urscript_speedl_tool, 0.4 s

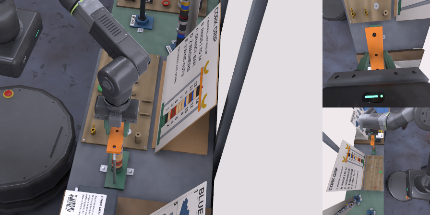R -38 1195 832, 0 100 -1, 100 -1 -10, 38. Base. Camera 1402, 6 79 61, 100 -7 0

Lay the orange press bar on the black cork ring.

speedl(in_tool([0.001, 0.001, 0.041, 0.00, 0.00, 0.00]), a=5)
rq_move(255)
set_base([0.000, 0.000, 0.000])
